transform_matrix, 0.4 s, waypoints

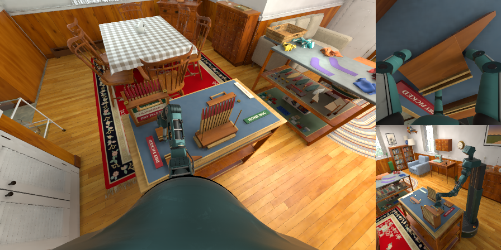R 567 132 886, 0 0 -100, -58 -81 0, 124, tips 0 -70 153, 61 35 153, -61 35 153. Base. Camera 103 1 1583, 59 1 -81, 1 -100 0
matrix: 0.811 -0.585 -0.003 0.567 -0.585 -0.811 -0.003 0.132 -0.001 0.004 -1.000 0.886; gripper: 0.124; thumb: 0.000 -0.070 0.153; index: 0.061 0.035 0.153; middle: -0.061 0.035 0.153
base: 0.000 0.000 0.000

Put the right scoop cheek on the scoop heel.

gripper: 0.107; thumb: 0.000 -0.063 0.152; index: 0.054 0.031 0.153; middle: -0.053 0.031 0.153
